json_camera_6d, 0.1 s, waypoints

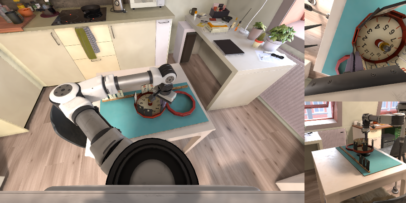R 61 18 645, 0 58 81, -81 -47 35, 3. Base. Head 0 54. Camera 1421, 0 -59 -81
{"arm": {"position": [0.061, 0.018, 0.645], "rotation": [-0.586, 0.658, -0.472, -0.810, -0.474, 0.345], "gripper": 0.003}, "base": [0.000, 0.000, 0.000], "head": [0.000, 0.946]}

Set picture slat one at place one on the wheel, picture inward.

{"arm": {"position": [0.061, 0.016, 0.643], "rotation": [-0.578, 0.662, -0.477, -0.816, -0.469, 0.339], "gripper": 0.016}, "base": [0.000, 0.000, 0.000], "head": [-0.004, 0.946]}
